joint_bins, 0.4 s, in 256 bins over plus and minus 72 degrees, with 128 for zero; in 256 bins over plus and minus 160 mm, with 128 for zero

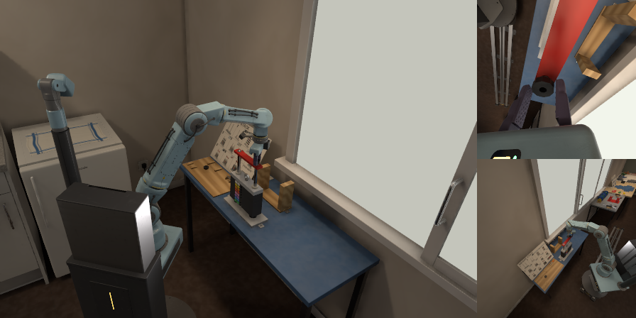R joints 51 26 6 81 -28 86 28, 421 -394 335, 0 0 -100, 99 -15 0, 40. Torso joints 449. Base. Camera -909 -572 1108, 85 17 -50, 22 -98 3

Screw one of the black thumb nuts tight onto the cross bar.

138 125 144 134 122 126 52 140 128 128 128 128
